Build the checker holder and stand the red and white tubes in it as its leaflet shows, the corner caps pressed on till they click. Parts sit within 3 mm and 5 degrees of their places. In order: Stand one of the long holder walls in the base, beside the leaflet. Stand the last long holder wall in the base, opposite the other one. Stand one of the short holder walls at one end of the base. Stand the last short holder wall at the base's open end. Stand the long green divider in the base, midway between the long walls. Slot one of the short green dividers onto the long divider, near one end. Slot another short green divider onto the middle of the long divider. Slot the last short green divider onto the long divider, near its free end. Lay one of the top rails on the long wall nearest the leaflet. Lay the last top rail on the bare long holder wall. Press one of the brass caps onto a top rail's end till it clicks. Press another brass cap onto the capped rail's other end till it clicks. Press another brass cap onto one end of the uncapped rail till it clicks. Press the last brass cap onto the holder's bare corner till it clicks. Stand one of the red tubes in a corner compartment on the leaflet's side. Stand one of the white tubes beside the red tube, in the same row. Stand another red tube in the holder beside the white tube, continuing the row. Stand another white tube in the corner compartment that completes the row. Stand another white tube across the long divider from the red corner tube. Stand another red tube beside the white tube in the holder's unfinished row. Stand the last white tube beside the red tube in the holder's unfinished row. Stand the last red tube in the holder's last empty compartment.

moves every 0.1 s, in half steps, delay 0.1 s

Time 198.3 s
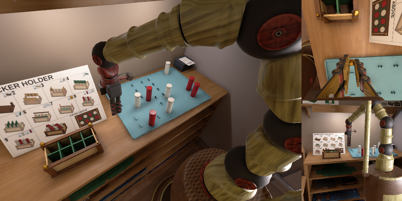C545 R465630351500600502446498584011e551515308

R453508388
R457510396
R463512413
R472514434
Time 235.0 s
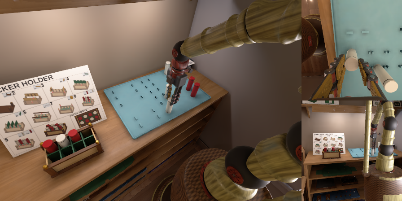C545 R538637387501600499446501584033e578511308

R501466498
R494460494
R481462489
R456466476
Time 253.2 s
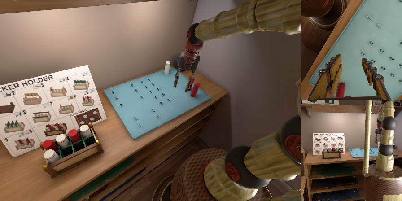C545 R557625406499600499405500532050e581510314

R607502571
R598504566
R581506555
R563506542
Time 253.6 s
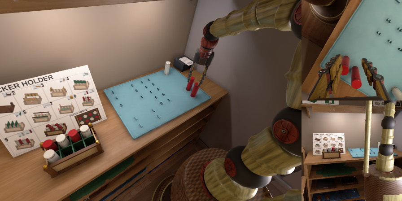C545 R578626420499600499406500533050e585513325

R540508526
R521508515501502498500
R509504505
R502500501501500498500
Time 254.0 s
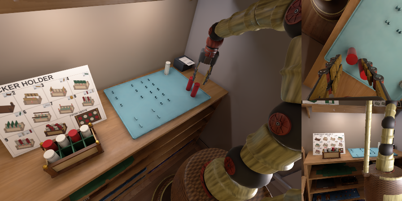C545 R584628424500600499406500534050e586514329

hold
hold
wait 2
R498496496
hold
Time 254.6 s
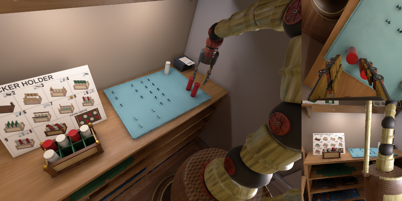C545 R584628424500600499406500533050e586514329

hold
R499498497
hold
hold
R499506497
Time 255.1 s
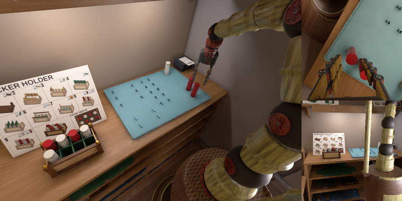C545 R584629424500600499406500533050e586514329

R499518497
R499530497
R499532497
R499524497
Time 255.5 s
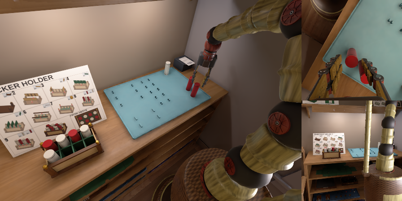C545 R583635424500600499406501533050e586516331

R499514497502500501460
R501504498502500501460
R501498498500500500460
hold
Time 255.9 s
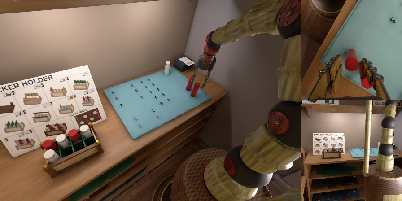C545 R584637424500600499406500533050e586516332

hold
R499496497500500500460
R499496497500500500460
hold
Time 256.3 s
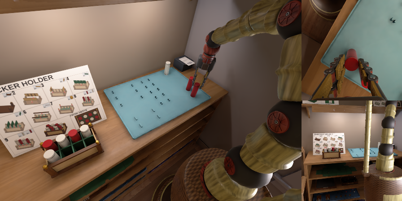C545 R583637424500600499406500533034e586516332

hold
hold
R499494497
R499480497
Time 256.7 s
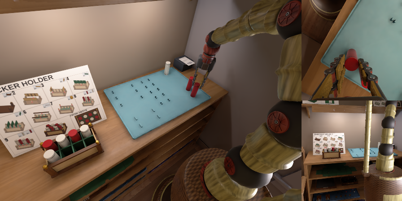C545 R583637424500600499406500533033e586516332

R498466496
R493460491
R483462481
R461464463
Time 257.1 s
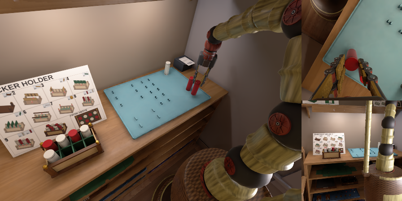C545 R582630422500600499406500533033e585514328

R439464445
R424466429500498500500
R413466420
R409466418499498502500
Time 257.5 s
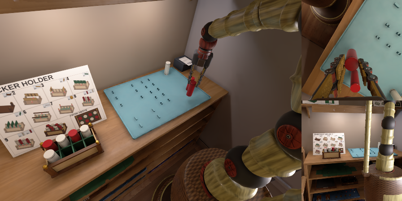C545 R566623408501600500406501533033e583510314

R407468417499498502500
R409470418499496502500
R410468416
R410468416498498503500
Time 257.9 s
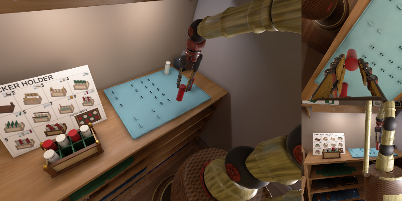C545 R549618392501600501405501531033e583508303

R409470418498498503500
R409470418496496502500
R408472420
R406474423498498503500
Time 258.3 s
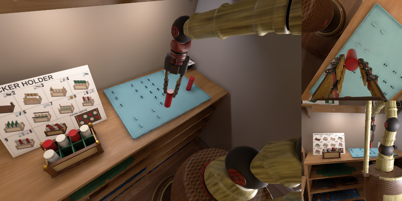C545 R529611374501600501404501529033e585507294

R403478424498498503500
R401482425498496503500
R398488430
R396492433
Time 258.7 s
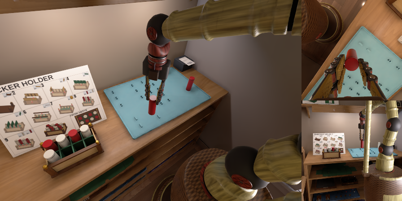C545 R504607356501600501404500527033e583507294

R393496437497498501500
R392498438499496502500
R390502442498496503500
R390504442
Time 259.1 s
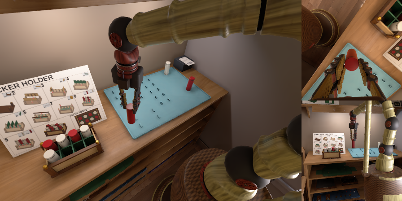C545 R480608342501600501403501525033e571508299

R389504443498498503500
R390504442
R390506442499496502500
R389506443
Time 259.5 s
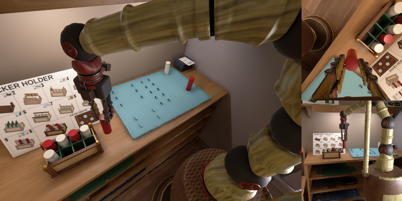C545 R456609329502600501403501523033e553512301

R389506443
R396506445498498503500
R404508450
R421510460
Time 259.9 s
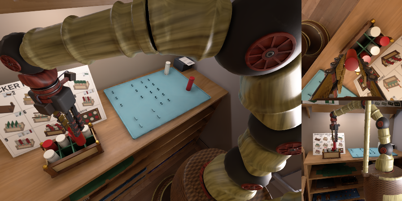C545 R433611317501600500402501522033e535519300

R440514469
R465516481
R485514491
R497506498
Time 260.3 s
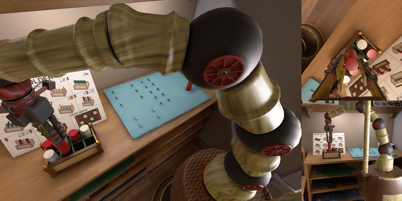C545 R424615313501600500402501522033e527523299

hold
hold
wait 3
R504496500
hold
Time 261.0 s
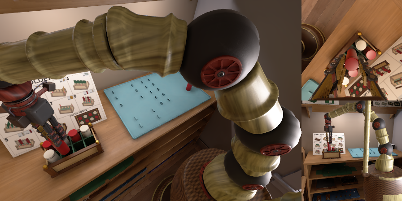C545 R424616313500600500402500522033e526523299

R505496499
hold
hold
R503506502
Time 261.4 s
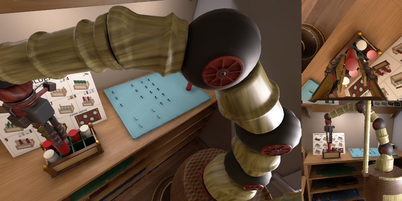C545 R424616313500600500402500522033e527523299

R503520502
R502538501
R503548499499500502500
R503554499
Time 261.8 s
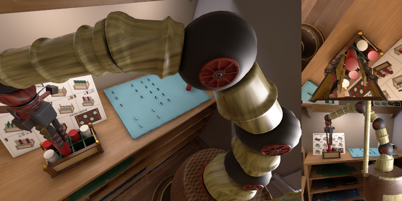C545 R424623313500600500402501522033e525525300

R503552499
R503538499
R503522499
R504506500
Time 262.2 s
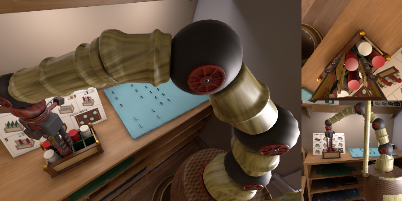C545 R424633313500600499402500522033e523527300

hold
hold
hold
R501500498
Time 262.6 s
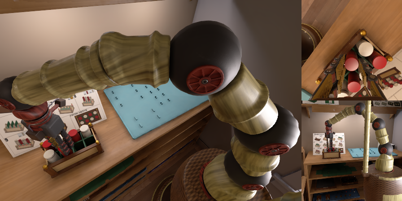C545 R424634313500600499402500522033e523527300

R501504498500500500510
R503502499500500500509
hold
hold
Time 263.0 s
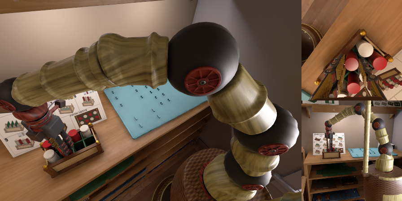C545 R424635313500600499402500522034e522528300

hold
hold
R503494499
R503480499
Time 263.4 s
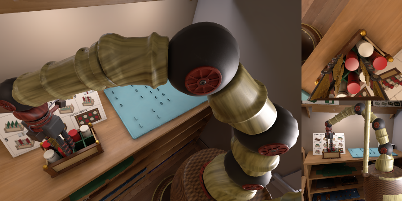C545 R424635313500600499402500522042e522528300

R504464500500500500508
R511460509
R519466523
R536474549
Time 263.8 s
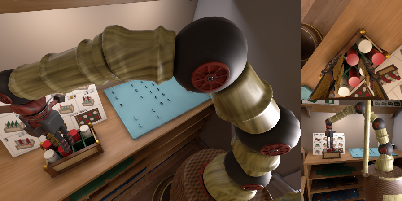C545 R426628315500600499402500522045e526525301

R555484572
R569490592
R575492601500502500500
R578494604
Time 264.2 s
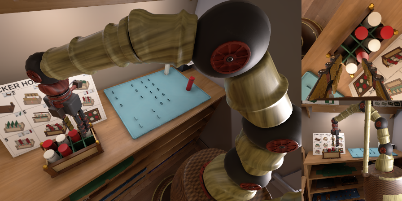C545 R439626335499600498403500523050e535521307

R578498604503502499500
R578498604503502499500
R580498604501504498500
R579498605
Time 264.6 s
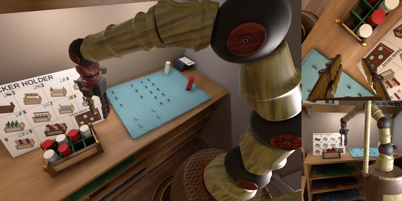C545 R455626358499600498403499525050e544518314

R579500605504502498500
R578500604504502498500
R579498603501502498500
R579498605501504498500
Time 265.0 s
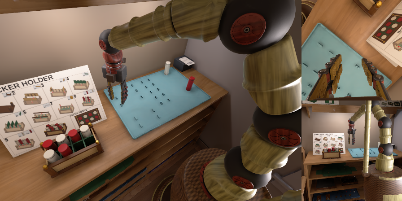C545 R472627381499600498403500526050e549518321

R579500605
R578500604503502499500
R578500604503502499500
R579498605
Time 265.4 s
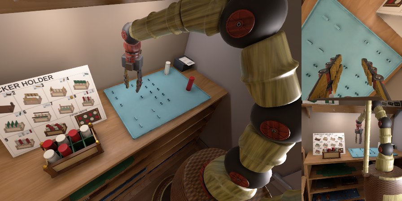C545 R488628404499600498404500528050e553520331

R579498605503504499500
R579500605
R578500604
R578500604502502497500
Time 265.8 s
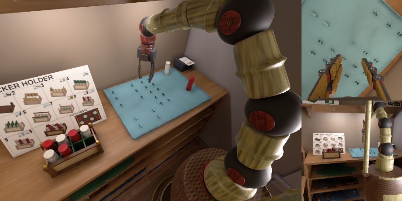C545 R505628428499600499404500530050e557524342

R578498607502504497500
R577496606
R577496606502502501500
R577494606503502499500
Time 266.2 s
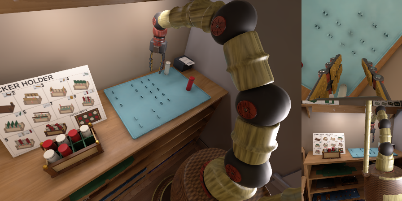C545 R521628451500600498405500532050e560531357

R575494605503504499500
R570492602
R565492594
R553494578
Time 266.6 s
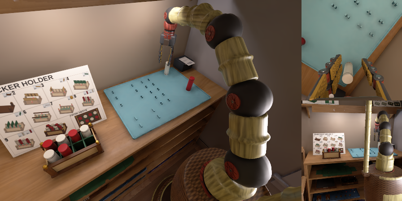C545 R536627474500600499406500533050e565544373

R540498559
R522504537
R510508518
R504504505
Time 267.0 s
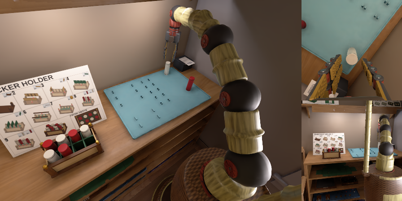C545 R543628484500600499406500533050e567551381

R501498498
hold
hold
hold
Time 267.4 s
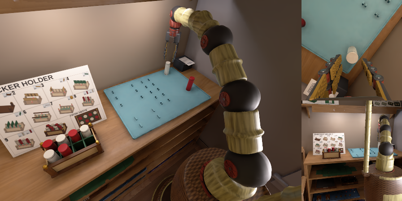C545 R543629484500600500406500533050e567552381

hold
R496496495
R495496492
hold
hold
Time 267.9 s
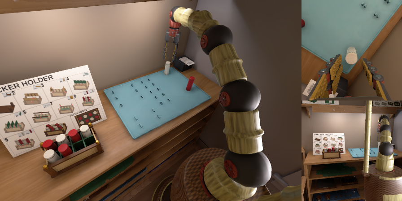C545 R542628484500600500406500533050e566552381

hold
R499508497
R500520496
R500530496
R500532496
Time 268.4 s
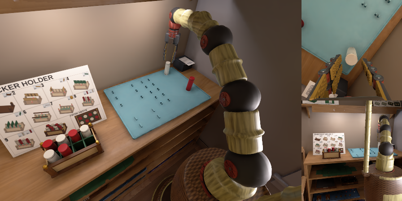C545 R542632483500600499406500533050e566552381

R500526496
R500516496500500500460
R499504497500500500460
R499498497500500500460
